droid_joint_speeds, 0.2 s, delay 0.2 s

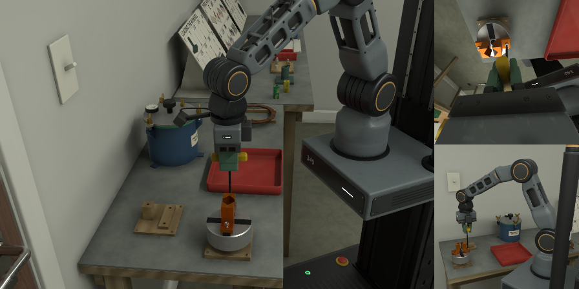R joints -14 19 102 0 59 -142, 489 107 196, 0 -1 -100, -41 -91 1, 15. Torso joints 478. Base. Camera 783 845 679, -30 -82 -48, -93 36 -4

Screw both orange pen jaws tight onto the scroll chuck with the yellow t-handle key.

[0.00, 0.00, 0.01, 0.00, -0.01, 0.00, 0.99, 0.000, 0.000, 0.000, 0.00]
